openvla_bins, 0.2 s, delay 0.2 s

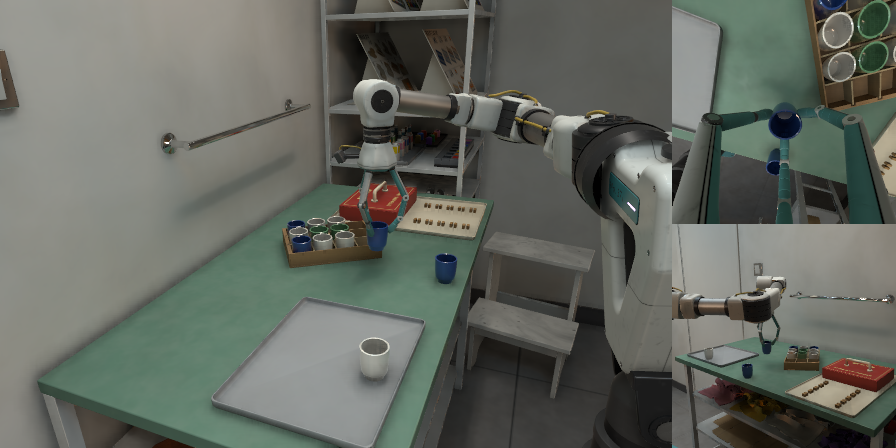R 94 10 1113, 3 93 36, 55 -32 77, 41, tips 0 -25 198, 24 15 198, -24 15 199. Base. Camera 548, -3 -93 -37

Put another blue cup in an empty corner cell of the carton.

123 118 156 128 128 128 39 128 128 128 128 128 128 128 128 128 128 128 128
